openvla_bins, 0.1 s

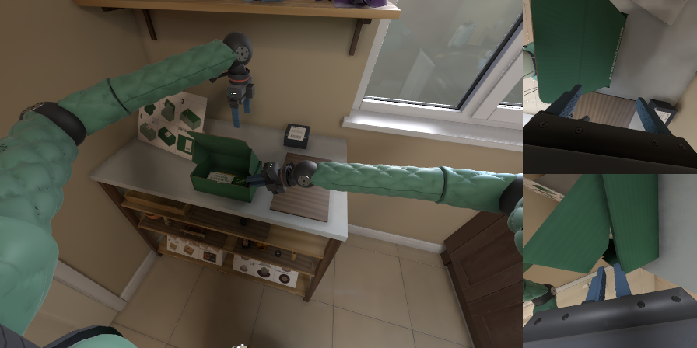R -38 28 766, -87 13 47, 41 73 55, 16. L -68 -204 741, 0 71 70, 27 -68 68, 96. Base. Camera 671, 0 -71 -70

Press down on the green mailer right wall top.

128 128 128 128 128 128 37 128 128 128 128 128 128 222 128 128 128
